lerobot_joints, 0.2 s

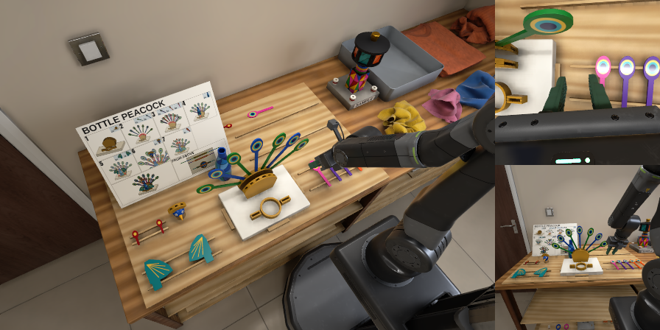R joints -16 15 124 11 15 0, 414 44 112, 42 17 -89, 12 -98 -13, 32. Torso joints 377. Base. Camera 62 513 944, 46 -27 -85, -48 -88 2
{"j1.pos": -15.5, "j2.pos": 15.2, "j3.pos": 123.9, "j4.pos": 11.2, "j5.pos": 14.7, "j6.pos": 0.2, "grip.pos": 29, "t1.pos": 376.6, "forward.pos": 0.0, "left.pos": 0.0, "turn_left.pos": 0.0}

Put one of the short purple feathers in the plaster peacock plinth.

{"j1.pos": -10.1, "j2.pos": 21.0, "j3.pos": 116.0, "j4.pos": 4.5, "j5.pos": 32.9, "j6.pos": 3.4, "grip.pos": 29, "t1.pos": 376.6, "forward.pos": -0.1, "left.pos": 0.0, "turn_left.pos": 0.0}
